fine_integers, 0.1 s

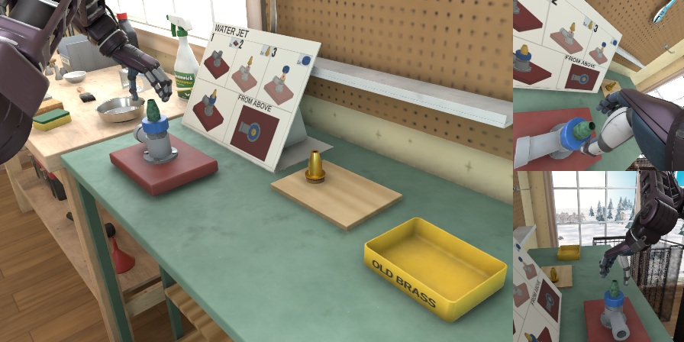R 537 11 183, 0 0 -100, 37 -93 0, 60, tips 13 5 106, 18 76 106, 3 79 105, -10 79 102, -23 80 90. Base. Camera -213 -718 515, 75 47 -47, 50 -87 -7
53659,1057,18322,30859,5872,-13,5964,1258,507,10557,1769,7578,10574,338,7884,10522,-1042,7947,10220,-2296,7978,8963,0,0,0

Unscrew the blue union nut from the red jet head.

53641,1107,15248,30857,5881,-23,4644,1311,994,10500,1770,7251,10628,336,7628,10522,-1046,7899,10223,-2277,7957,8965,-8,8,4
